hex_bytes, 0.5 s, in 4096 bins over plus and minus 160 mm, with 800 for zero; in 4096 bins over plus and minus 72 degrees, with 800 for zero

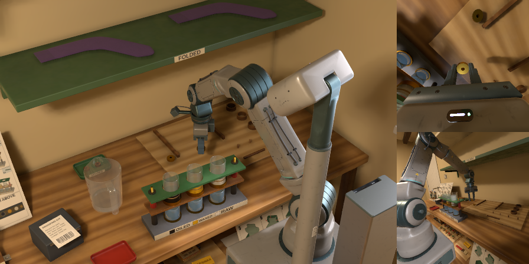R -5 1215 1530, 0 100 1, 4 -1 100, 27. Base. Camera 1328, -1 60 80, 100 1 0

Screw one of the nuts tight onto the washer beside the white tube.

54746F3F880A7FA7F1D74800800800
